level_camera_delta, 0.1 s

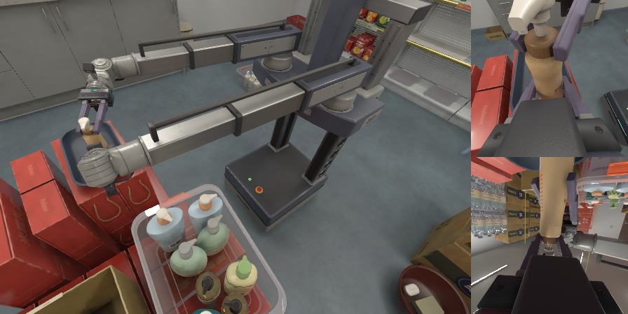R -371 439 440, 13 17 -98, 99 0 13, 31. L -374 534 445, -45 57 69, 84 1 54, 49. Camera 1473, 5 77 64, 100 -7 0

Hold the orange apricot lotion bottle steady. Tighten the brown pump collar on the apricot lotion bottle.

R501500500500500500540 L499501501500500500531
